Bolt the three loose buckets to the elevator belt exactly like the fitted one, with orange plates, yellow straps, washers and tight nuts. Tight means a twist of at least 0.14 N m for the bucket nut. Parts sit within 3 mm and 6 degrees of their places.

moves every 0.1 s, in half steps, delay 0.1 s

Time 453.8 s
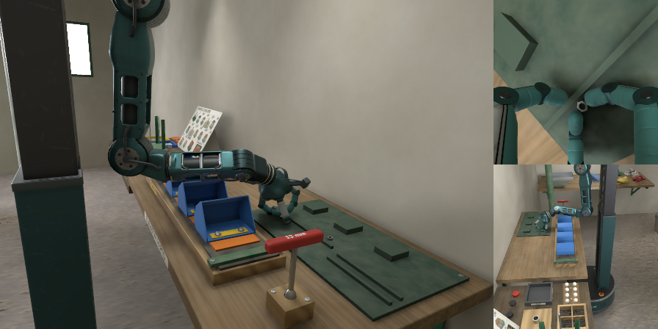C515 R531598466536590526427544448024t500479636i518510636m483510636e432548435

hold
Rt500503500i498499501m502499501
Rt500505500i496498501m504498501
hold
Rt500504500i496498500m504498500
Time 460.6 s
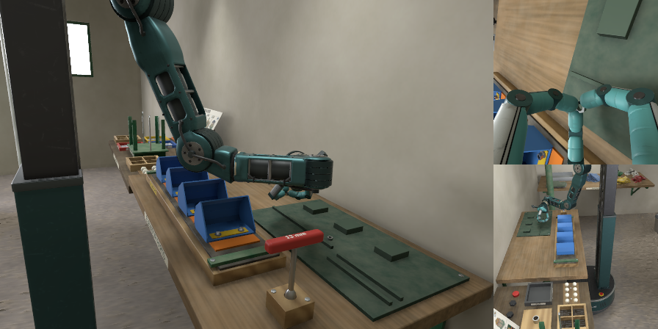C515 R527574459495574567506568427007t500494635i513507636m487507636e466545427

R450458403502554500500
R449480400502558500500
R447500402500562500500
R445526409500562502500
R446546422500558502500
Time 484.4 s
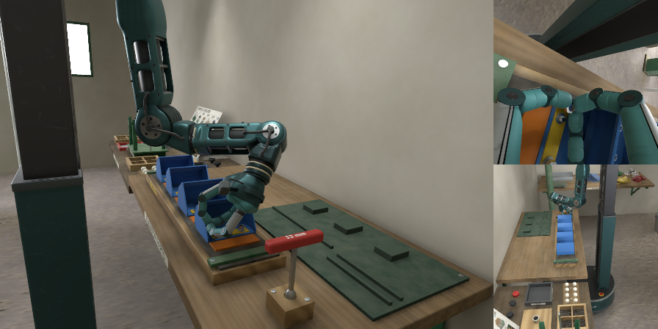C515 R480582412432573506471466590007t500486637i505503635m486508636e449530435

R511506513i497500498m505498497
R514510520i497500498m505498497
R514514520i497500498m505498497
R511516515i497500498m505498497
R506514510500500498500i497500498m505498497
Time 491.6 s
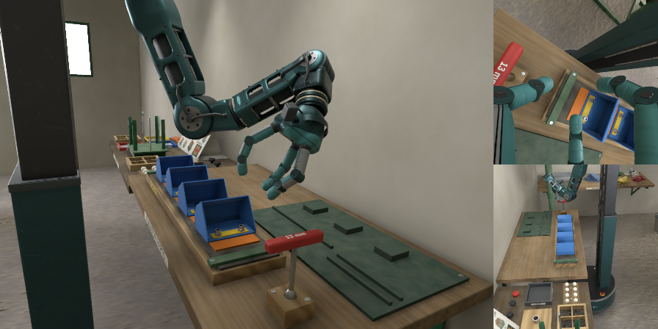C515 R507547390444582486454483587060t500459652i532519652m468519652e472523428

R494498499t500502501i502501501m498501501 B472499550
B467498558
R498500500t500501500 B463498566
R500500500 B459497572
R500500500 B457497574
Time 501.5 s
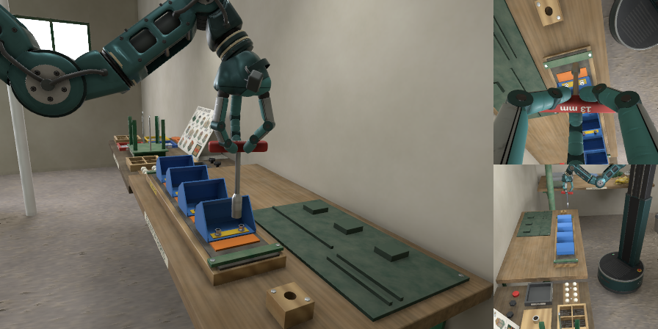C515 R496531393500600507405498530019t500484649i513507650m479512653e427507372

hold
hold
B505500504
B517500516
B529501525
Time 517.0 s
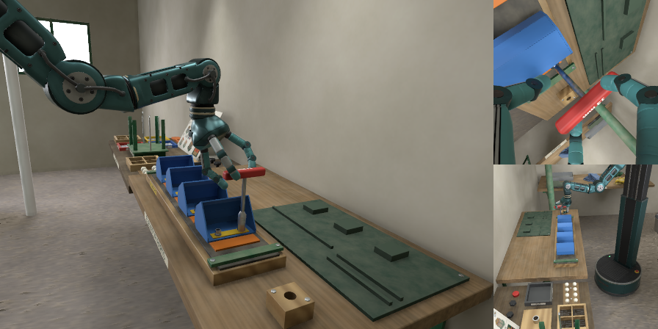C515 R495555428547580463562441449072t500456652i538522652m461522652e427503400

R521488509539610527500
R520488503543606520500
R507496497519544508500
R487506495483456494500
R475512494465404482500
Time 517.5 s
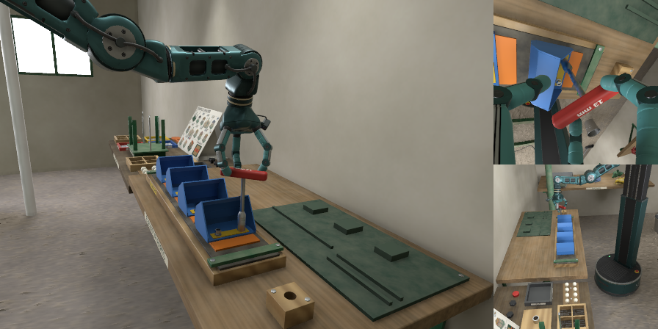C515 R498554429512592464527462412072t500456652i538522652m462522652e440490399

R476512490463392473500
R479508483472390471500
R487502475482390471500
R495490470490392479500
R501478469496394489500
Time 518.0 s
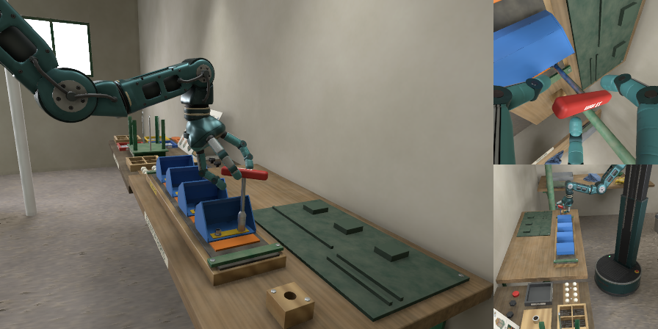C515 R494554425568573490572431488072t500456652i538522652m462522652e416516390

R506476475499392494500
R509480479500392498500
R512484482498392500500
R518490486498390502500
R522498486495390503500
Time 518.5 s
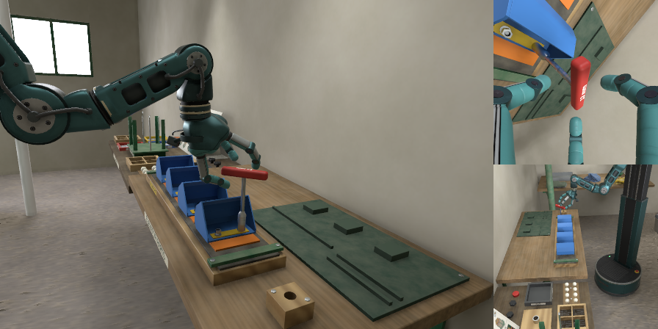C515 R496550421545572553547430554072t500456652i538522652m462522652e420518378

R525496489487388505500
R526494494476388505500
R524490501465388500500
R521494509457388492500
R517514514455390482500
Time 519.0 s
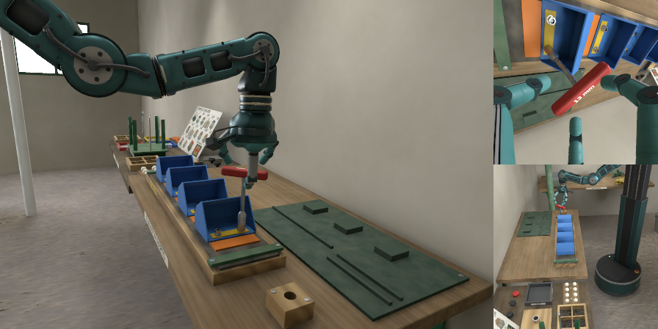C515 R501548419488584553480446582072t500456652i538522652m462522652e440500381

R511534515464408477500
R497532503491482494500
R486522491522562513500
R481514485539602517500
R476512488544610512500
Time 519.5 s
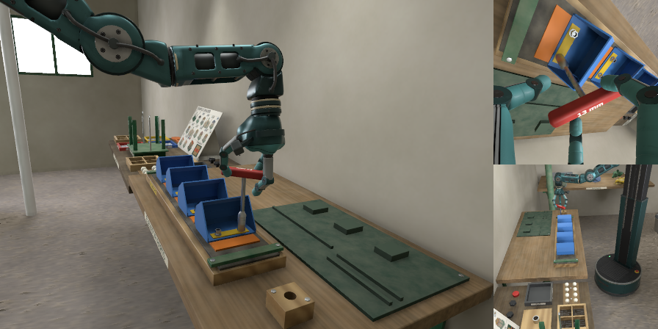C515 R501555420482588544465453581072t500456652i538522652m462522652e444492387

R472510498538612503500
R470508507531614497500
R470506514519612496500
R476504517509608498500
R483502519502608498500
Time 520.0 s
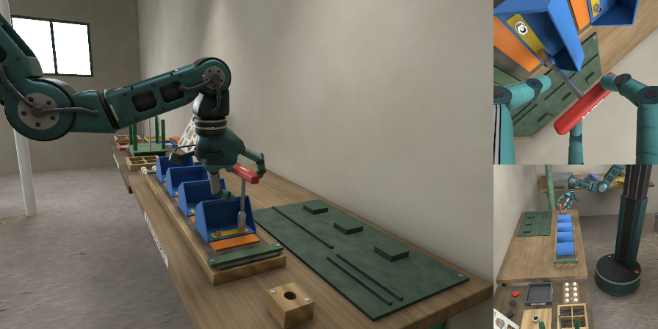C515 R496556420542572555544430557072t500456652i538522652m462522652e421517377

R489502520502608498500
R493500523502608500500
R497500524501610504500
R502496525502610509500
R506494526504612517500
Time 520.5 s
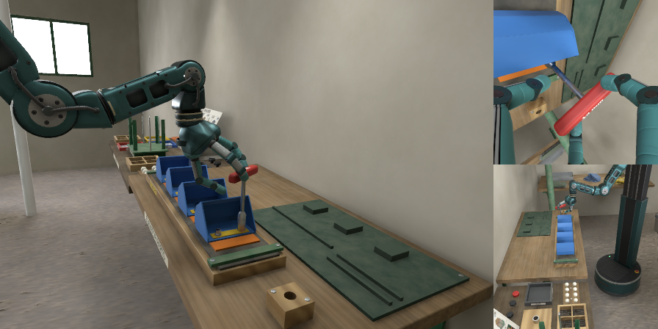C515 R494556425569572494572431493072t500456652i538522652m462522652e414518387

R511492523515614526500
R517490516526612531500
R520490511534610530500
R521488505542608524500
R516490502538588515500
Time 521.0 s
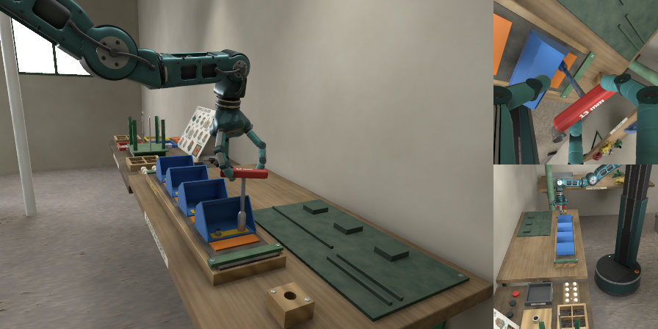C515 R498554430514592463528460413072t500456652i538522652m462522652e439491401

R509496498521546507500
hold
R498502502
hold
hold
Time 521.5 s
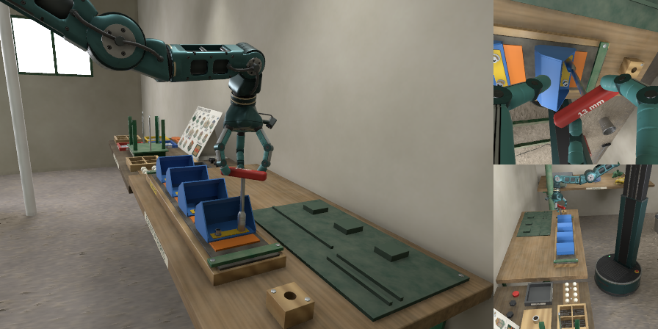C515 R498553430504595470511469405072t500456652i538522652m462522652e441490398

hold
R501502496
hold
hold
R498500500
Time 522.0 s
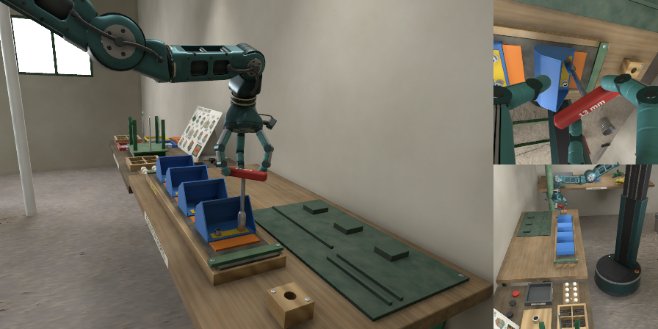C515 R498554430504595470511469405072t500456652i538522652m462522652e441490398

hold
hold
hold
R490504498481454494500
R481510496462410485500
R475512494460392479500
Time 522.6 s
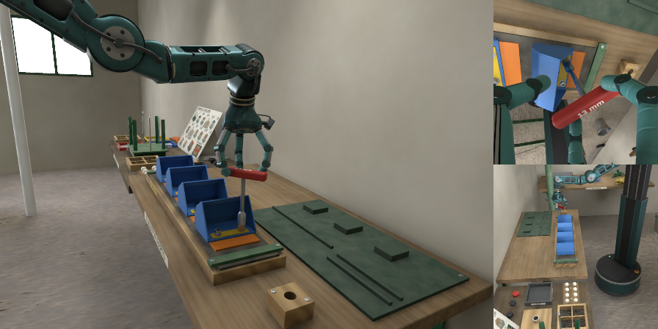C515 R497554429515592463531460414072t500456652i538522652m462522652e436493401

R476510488465390474500
R482504480476392470500
R487498475485392474500
R496486472492392482500
R502476472498392489500
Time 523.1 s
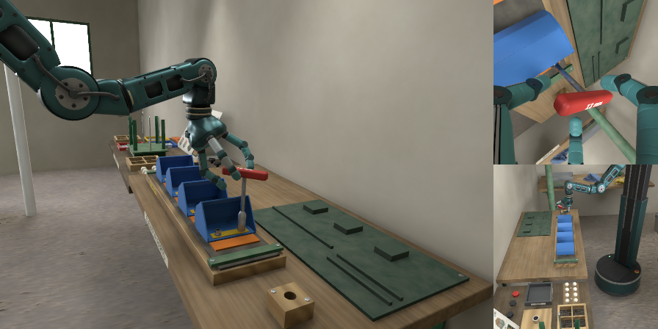C515 R494555426564574482571433477072t500456652i538522652m462522652e418514393

R507476477501392496500
R511482480498392498500
R514488483498392500500
R518492486498392502500
R522496486493390505500
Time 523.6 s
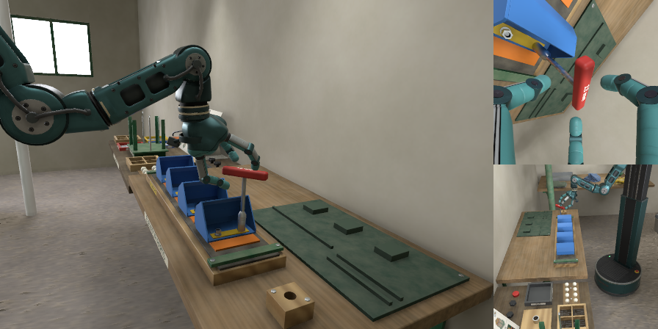C515 R495550421553571547554430547072t500456652i538522652m462522652e417519378

R525496491482388506500
R525492498472386504500
R524490503464388498500
R521500509458390488500
R517522514456390478500
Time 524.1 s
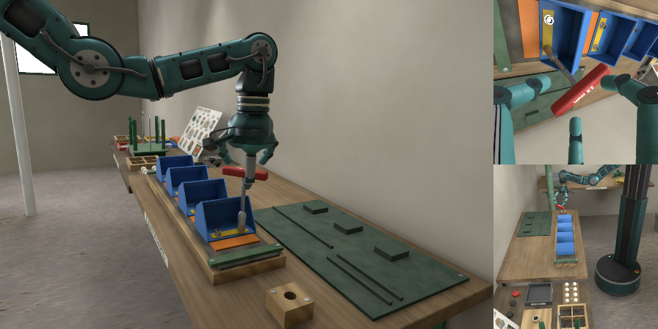C515 R501549419485585550475448581072t500456652i538522652m462522652e444494385

R508534512470426481500
R494528501502510502500
R484520488529580517500
R479514485542606516500
R474512490543612510500
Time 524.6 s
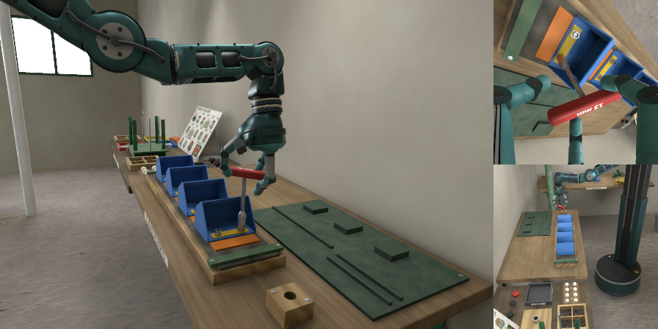C515 R501555419484587547471450582072t500456652i538522652m462522652e441499383

R471508500536612502500
R469506509528612496500
R472504516515610495500
R478502517507608497500
R486502517502608498500
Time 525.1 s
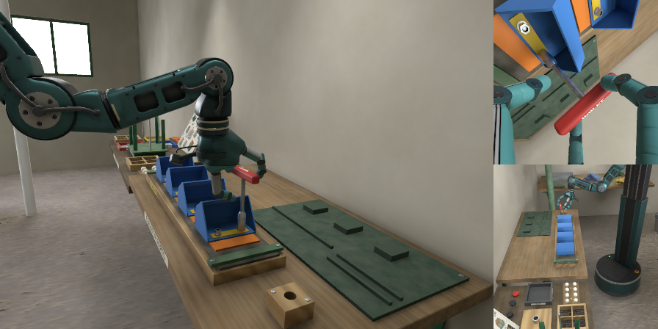C515 R496556420540572557541430559072t500456652i538522652m462522652e420518377

R491502521502608500500
R497500522500608502500
R499498524499608504500
R502496527504612511500
R509494525508614520500
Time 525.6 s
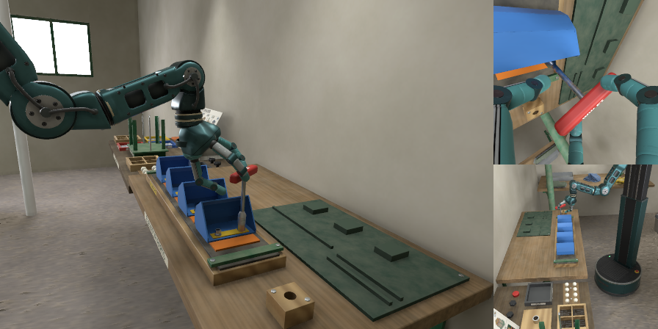C515 R494556424570572497572430496072t500456652i538522652m462522652e414517388

R514492520518612529500
R519490517528612531500
R521490509537610527500
R520488503543606520500
R507496497521544509500
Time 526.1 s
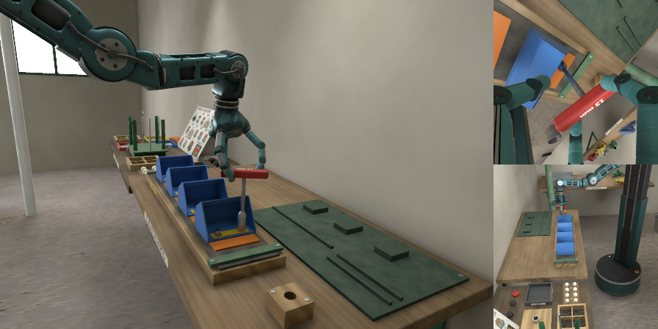C515 R497554429522589460539454420072t500456652i538522652m462522652e436493401

R487506495485456494500
R475514494463404481500
R476512490463390473500
R479506483472390471500
R485502474482392471500
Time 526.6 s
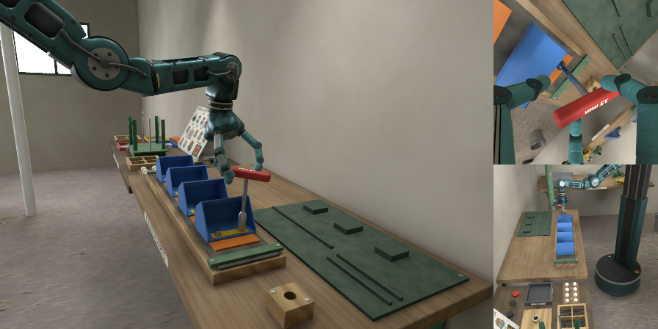C515 R495555428541583462559444442072t500456652i538522652m462522652e429502400

R495492470490392479500
R501480469496392489500
R506476475499392494500
R509480479500392498500
R512484482498392500500
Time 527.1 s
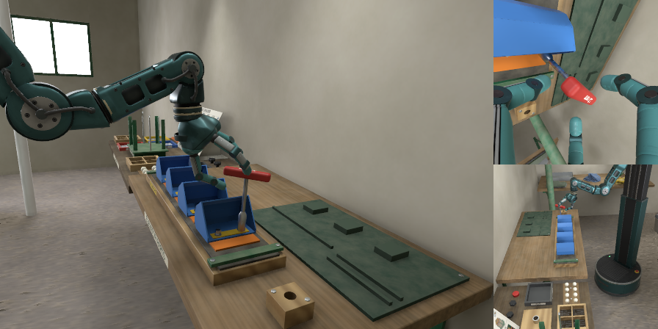C515 R494552422568571518569430517072t500456652i538522652m462522652e413519383

R518490484498392500500
R520498484495392503500
R523498489487388505500
R526494496474386504500
R524490501463388500500
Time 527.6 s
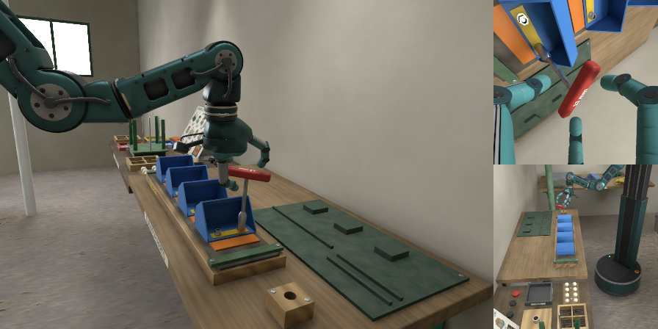C515 R498550419519574564521433571072t500456652i538522652m462522652e429511377

R521494509459390493500
R517514514457390482500
R513534515462406477500
R499532504491482494500
R486520491522564513500
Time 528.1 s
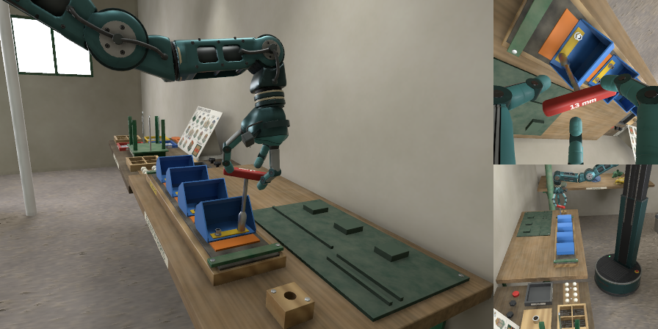C515 R503552420476593528439464571072t500456652i538522652m462522652e445489390

R479516485539604517500
R474514488544610512500
R472510496540612505500
R470508507531612499500
R470506516517610496500
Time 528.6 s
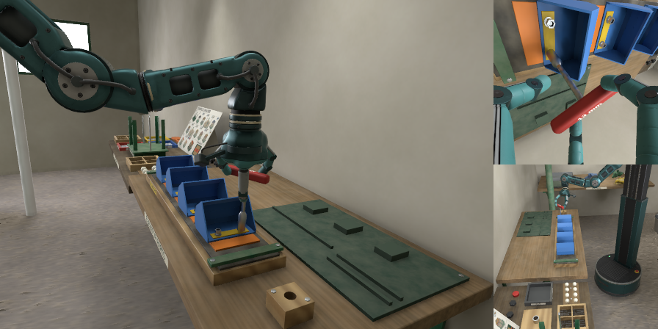C515 R499556418509577563510436577072t500456652i538522652m462522652e432508378

R476502517509610496500
R484500517503610497500
R489502520502608500500
R495500521502608502500
R499500524500608502500
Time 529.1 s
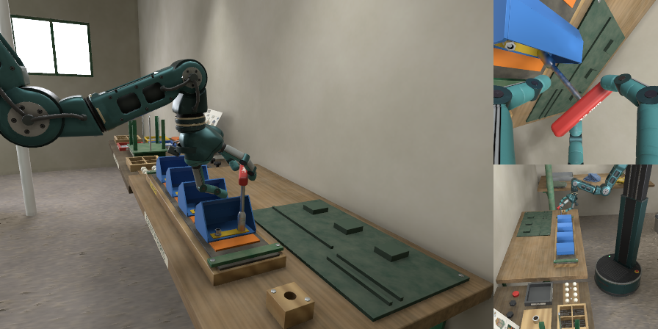C515 R494556422564571529565429529072t500456652i538522652m462522652e413520381

R502498525500610508500
R504496526506612518500
R511492523515614526500
R517490516526612531500
R520488511535610528500
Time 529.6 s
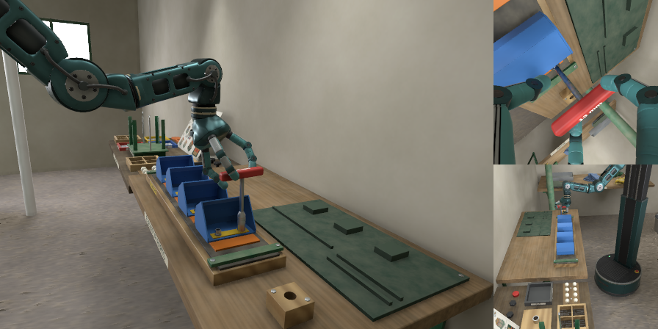C515 R495556428550579465564439453072t500456652i538522652m462522652e425505399

R521488505542610524500
R516490502537588517500
R506496499521544507500
hold
hold
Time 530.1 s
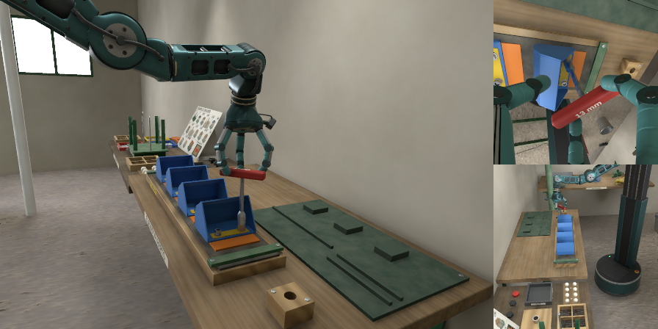C515 R498553430504595469511469406072t500456652i538522652m462522652e441490398

hold
R500502498500500500500
hold
hold
R498500500496492499500
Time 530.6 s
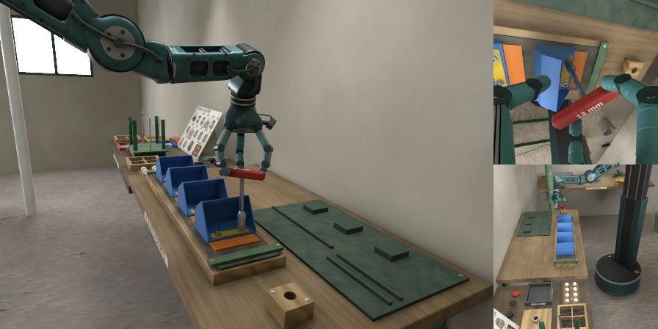C515 R498554430504595470511470405072t500456652i538522652m462522652e440491398

R490504500481454494500
R480508497464414486500
R475512492460394479500
R476510486465390472500
R482504480476392470500
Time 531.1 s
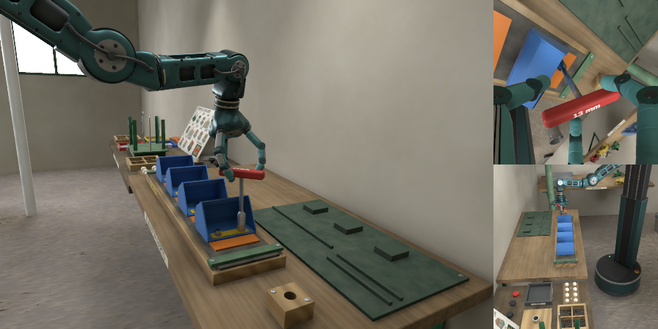C515 R496555428533586460552449432072t500456652i538522652m462522652e432498401

R487498475485392474500
R496488472492392482500
R502478472496392489500
R507476477499392496500
R511480480500392500500
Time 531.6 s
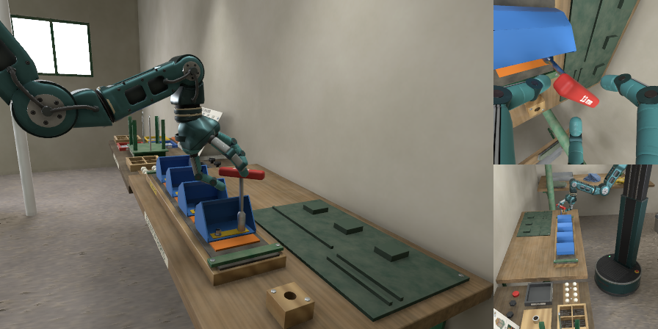C515 R494552422569571516569429515072t500456652i538522652m462522652e413520382

R514488483500392502500
R518492486498392502500
R522496486493390503500
R525496491483388504500
R527494498472388504500
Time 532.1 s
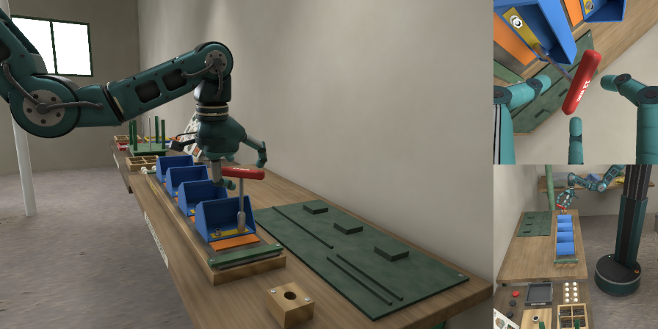C515 R498550419522574564524432570072t500456652i538522652m462522652e431510377

R526490504462388497500
R521498509455390490500
R515522516455392480500
R508534512471424481500
R494528499502508500500
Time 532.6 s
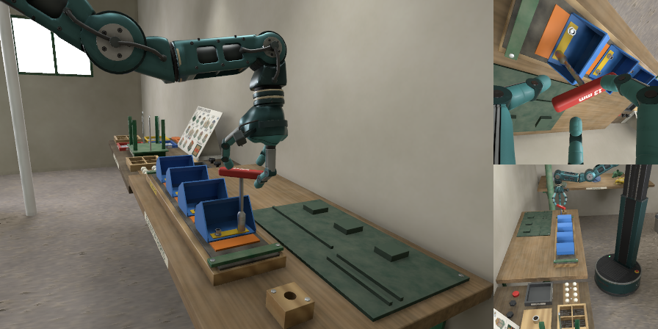C515 R503552420476593529442463572072t500456652i538522652m462522652e445489391

R484518488529580517500
R479514485541608518500
R474512490543612510500
R469510499537612500500
R469508509528612496500
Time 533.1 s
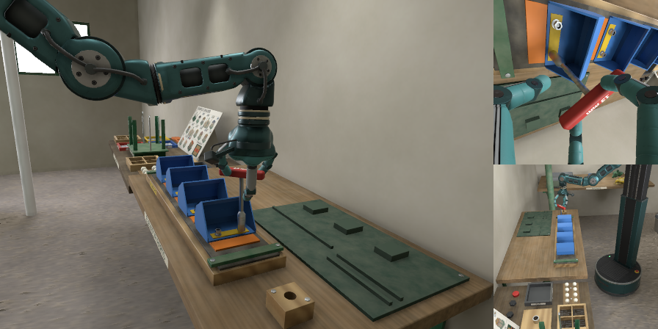C515 R499556418506578562507437578072t500456652i538522652m462522652e430510377

R472504516515610495500
R477502519507608497500
R485502519502608498500
R491502521502610500500
R495500521502608502500
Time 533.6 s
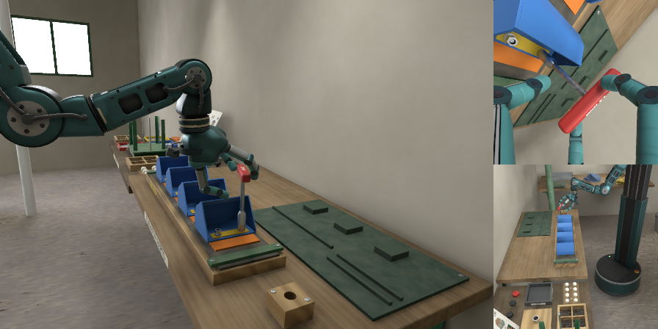C515 R494556422560571537560430538072t500456652i538522652m462522652e414520379

R499500524501608504500
R502496525502610511500
R506494526507614522500
R514492522518612529500
R519490515528612531500
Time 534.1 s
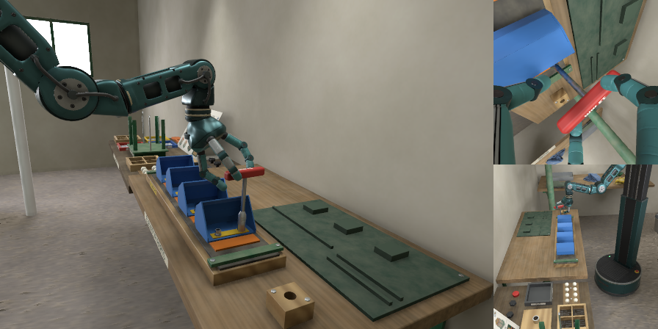C515 R495556427557577471568436464072t500456652i538522652m462522652e422509397

R521490507537612527500
R519488504543606520500
R506496499521544509500
R489504495485456494500
R475512494463404481500
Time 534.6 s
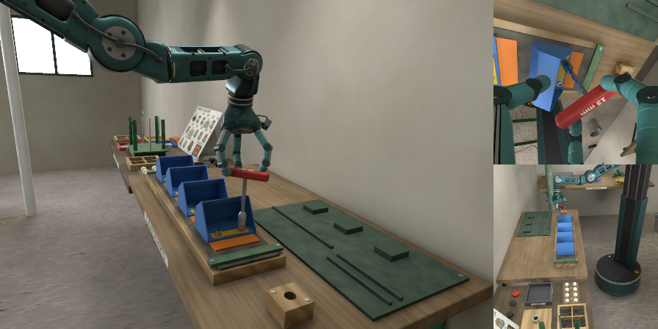C515 R498554429512593464526462411072t500456652i538522652m462522652e438492400

R476512490461390473500
R480508481472390471500
R485502474482390471500
R495490470490392479500
R500478471496394489500
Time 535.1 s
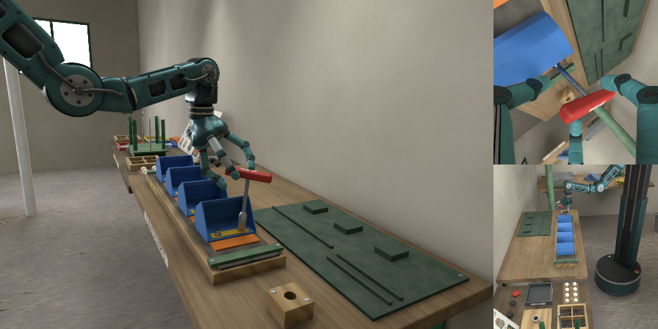C515 R494555426563575478570434474072t500456652i538522652m462522652e419513394

R506476475499392494500
R509480479500392498500
R512486482500392500500
R518492486498392502500
R522496486495390503500
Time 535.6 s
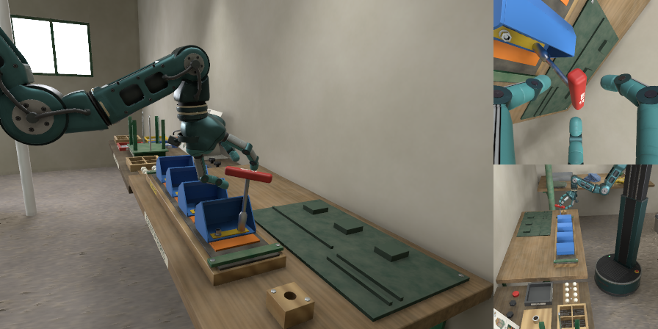C515 R495550421555571544556429543072t500456652i538522652m462522652e416519379

R525496489487388505500
R526494494474386504500
R524490501463388500500
R521492509459388493500
R517514514457390482500
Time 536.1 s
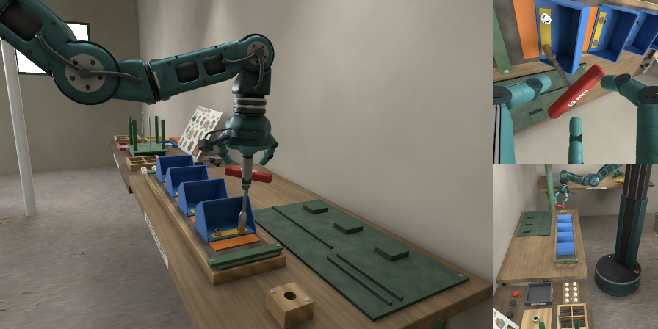C515 R500549419493582557489443581072t500456652i538522652m462522652e440500381

R513534515461400475500
R506528512475438482500
R501512504490478491500
hold
hold
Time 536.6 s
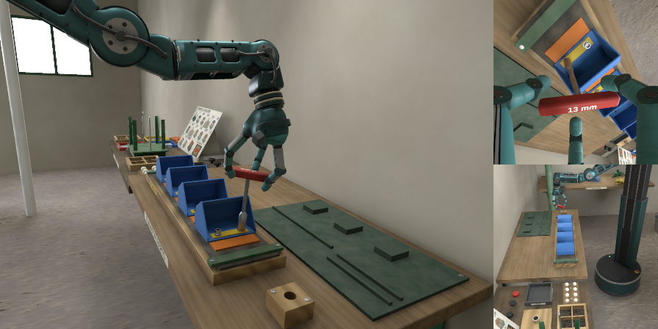C515 R503553420477595520430470564072t500456652i538522652m462522652e444489392

R493506494516542512500
R484510488530582521500
R480510487538598521500
R477510491540600513500
R475510494538602505500
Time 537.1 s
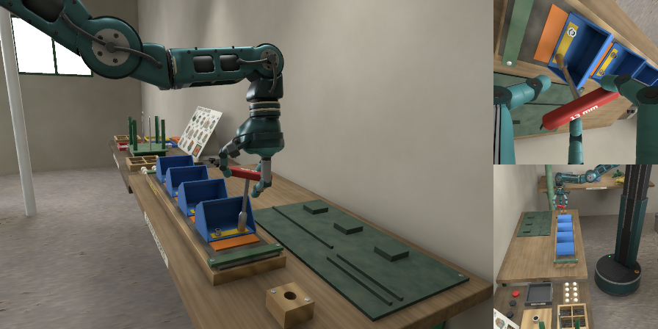C515 R501555419484587547471450582072t500456652i538522652m462522652e443495385

R473508500531602499500
R473504508521604497500
R476502515513606495500
R481502518507608497500
R485502519502608498500
